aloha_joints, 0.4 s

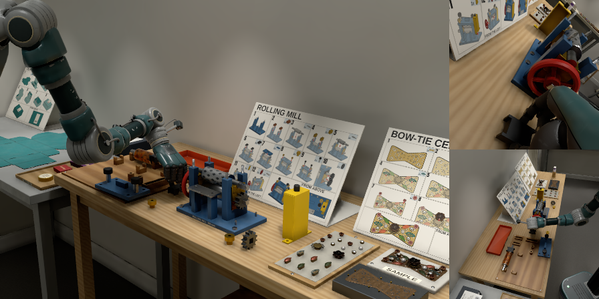R joints 9 16 10 79 -21 -106 109, 394 -435 23, -1 -1 -100, -61 -79 1, 14, tips 15 26 124, 17 67 125, 6 44 66, -10 40 58, -21 41 53. Torso joints 893. Base. Camera -1207 -813 648, 95 13 -29, 14 -99 0
[0.165, 0.283, 0.179, 1.384, -0.371, -1.854, 1.906, 0.15, 0.015, 0.026, 0.124, 0.017, 0.067, 0.125, 0.006, 0.044, 0.066, -0.010, 0.040, 0.058, -0.021, 0.041, 0.053, 0.893, 0.000, 0.000, 0.000]

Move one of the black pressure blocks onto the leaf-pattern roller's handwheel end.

[0.204, 0.239, 0.275, 1.595, -0.509, -2.027, 1.700, 0.00, 0.017, 0.050, 0.117, 0.019, 0.045, 0.118, 0.006, 0.045, 0.062, -0.011, 0.042, 0.056, -0.021, 0.042, 0.051, 0.893, 0.000, 0.000, 0.000]
